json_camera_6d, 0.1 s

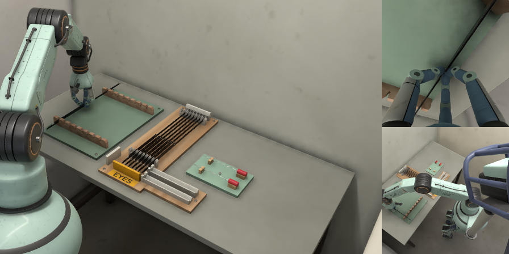R -425 -93 1763, -4 81 58, -84 -35 42, 0, tips 0 -11 146, 5 4 146, -7 4 144. Base. Camera 989, 5 -82 -58
{"arm": {"position": [-0.425, -0.093, 1.763], "rotation": [-0.546, 0.467, -0.696, -0.837, -0.348, 0.423], "gripper": 0.000, "thumb": [0.000, -0.011, 0.146], "index": [0.005, 0.004, 0.146], "middle": [-0.007, 0.004, 0.144]}, "base": [0.000, 0.000, 0.000]}

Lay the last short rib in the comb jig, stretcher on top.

{"arm": {"position": [-0.423, -0.107, 1.753], "rotation": [-0.546, 0.467, -0.695, -0.837, -0.348, 0.423], "gripper": 0.001, "thumb": [0.000, 0.003, 0.138], "index": [-0.011, -0.006, 0.133], "middle": [0.009, -0.005, 0.134]}, "base": [0.000, 0.000, 0.000]}
